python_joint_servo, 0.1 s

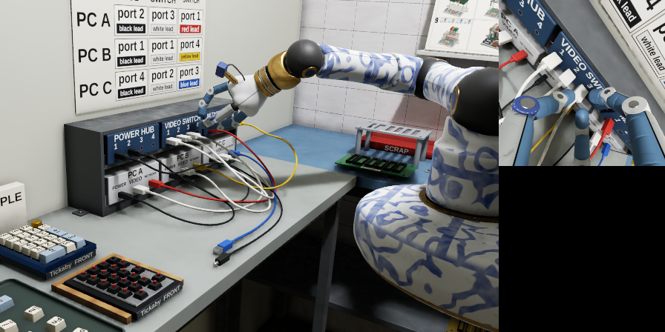R joints 68 91 97 130 -130 62 133, 603 8 157, 79 17 -59, 36 -91 21, 20, tips 0 -18 146, 16 9 146, -15 9 147. Torso joints 510. Base. Camera -35 862 383, 50 -82 -29, -84 -54 6
arm.servo_j([1.193, 1.594, 1.694, 2.262, -2.272, 1.089, 2.317])
arm.gripper.move(0.020)
arm.move_thumb(0.000, -0.018, 0.146)
arm.move_index(0.016, 0.009, 0.146)
arm.move_middle(-0.015, 0.009, 0.147)
torso.move(0.510)
base.move(0.000, 0.000, 0.000)

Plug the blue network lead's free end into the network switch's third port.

arm.servo_j([1.248, 1.573, 1.712, 2.311, -2.192, 1.042, 2.241])
arm.gripper.move(0.035)
arm.move_thumb(0.000, -0.026, 0.146)
arm.move_index(0.023, 0.013, 0.146)
arm.move_middle(-0.022, 0.013, 0.147)
